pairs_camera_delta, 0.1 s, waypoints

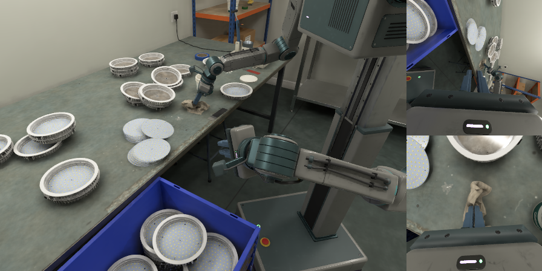R -37 -172 1263, -43 71 56, 7 -59 80, 2. L 53 31 648, -38 -4 92, -20 -97 -12, 12. Camera 1412, -1 -81 -59

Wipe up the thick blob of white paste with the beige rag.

R: position x=+0 y=+12 z=-3 rotation rx=+0.0 ry=-0.1 rz=+0.1 grip=+2 | L: position x=+0 y=+1 z=+0 rotation rx=+0.5 ry=-0.3 rz=-0.3
